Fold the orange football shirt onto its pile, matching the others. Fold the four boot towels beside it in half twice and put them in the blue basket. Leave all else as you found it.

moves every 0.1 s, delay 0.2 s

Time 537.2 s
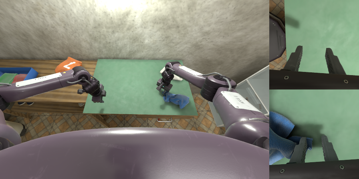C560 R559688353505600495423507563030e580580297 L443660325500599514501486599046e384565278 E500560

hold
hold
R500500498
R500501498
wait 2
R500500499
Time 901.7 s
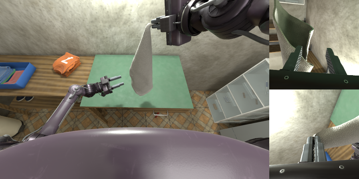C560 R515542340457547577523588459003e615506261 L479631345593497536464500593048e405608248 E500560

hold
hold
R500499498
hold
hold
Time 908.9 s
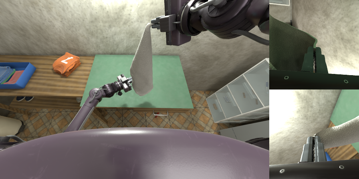C560 R515541340457547577523588459003e615505261 L506630352585500552448500585003e423616245 E500560

hold
hold
hold
hold
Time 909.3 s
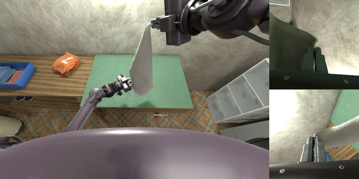C560 R515541340457547577523588459003e615505261 L506630352586500552448500586003e423616245 E500560

hold
hold
hold
hold
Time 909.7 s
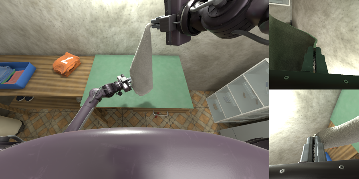C560 R515541340457547577523588459003e615505261 L506630352586500552448500586003e423616245 E500560

hold
hold
hold
hold
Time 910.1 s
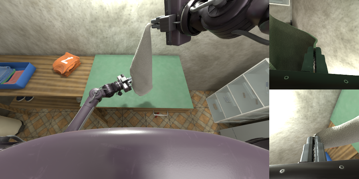C560 R515541340457547577523588459003e615505261 L506630352586500552448500586003e423616245 E500560

hold
hold
hold
hold
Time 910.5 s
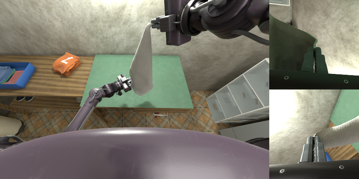C560 R515541340457547577523588459003e615505261 L506630352586500552448500586003e423616245 E500560

hold
hold
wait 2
R499500499500497501500 L498498499501500501500
R499500500500494501500 L497497499501500502500
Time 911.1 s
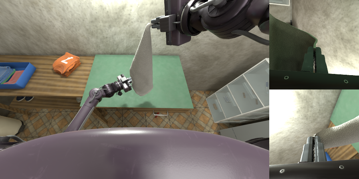C560 R515541340456547577523588460003e615505261 L506630352586500552448500586003e423616245 E500560

R500499501500492501500 L496496499501499503500
R500499501500491501500 L495496498501499503500
R500499500500491501500 L495496498500500503500
R499499500500491501500 L495496499500500504500
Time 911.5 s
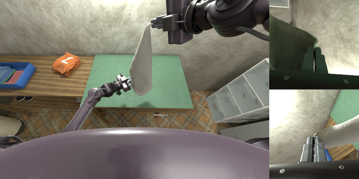C560 R515542341448546572526589462003e619512259 L504629352585503553448497585003e421616244 E500560

R498499501501490500500 L494496499501499504500
R499500501501489500500 L493496499501499504500
R499500501500489501500 L493496498501499504500
R499500501500489501500 L493495498501500504500
